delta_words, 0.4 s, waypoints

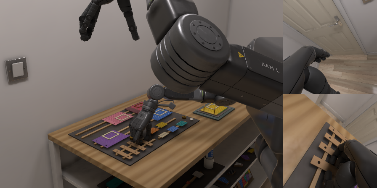R 7 635 1105, 0 100 0, -65 0 -76, 9, tips 17 28 106, 18 60 106, 6 44 72, -10 40 64, -21 39 57. L -72 116 715, 0 100 0, 100 0 -9, 96, tips 15 12 123, 21 -106 124, 4 -106 125, -13 -107 122, -28 -104 102. Base. Camera 646, 0 35 94, 100 0 0

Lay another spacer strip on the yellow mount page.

R up 8 close 9t501504500i500496499m500500495r500500495l500501497 L right 0 tipaway 0 B500500500
